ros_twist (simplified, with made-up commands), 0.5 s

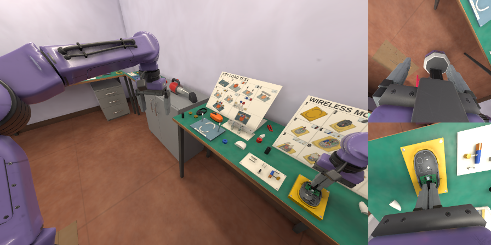R 478 -422 870, 0 0 -100, 62 79 0, 6. L 529 229 1083, 0 0 -100, 0 -100 0, 94. Base. Camera 135 19 1336, 78 18 -60, 22 -97 0

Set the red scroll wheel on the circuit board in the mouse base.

right_twist: {linear: {x: 0.000, y: 0.000, z: -0.001}, angular: {x: 0.00, y: 0.00, z: 0.00}}
right_gripper: {position: 0.014}
left_twist: {linear: {x: 0.000, y: 0.000, z: 0.000}, angular: {x: 0.00, y: 0.00, z: 0.00}}
left_gripper: {position: 0.094}
cmd_vel: {linear: {x: 0.000, y: 0.000}, angular: {z: 0.000}}
